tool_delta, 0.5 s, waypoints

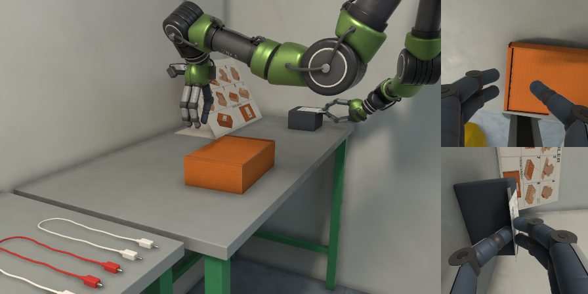R 419 309 1584, -87 8 48, -7 -100 4, 0, tips 0 -9 146, 12 6 147, -12 6 148. L -55 214 989, -3 100 -4, 43 5 90, 37, tips 0 28 145, 12 -26 146, -12 -26 147. Base. Camera 387, 0 28 96, 100 1 0

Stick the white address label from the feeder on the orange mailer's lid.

R500537467513500499501t500522487i500483491m500480489 L500500500500500500499t500500500i500500500m500499500 B500500500
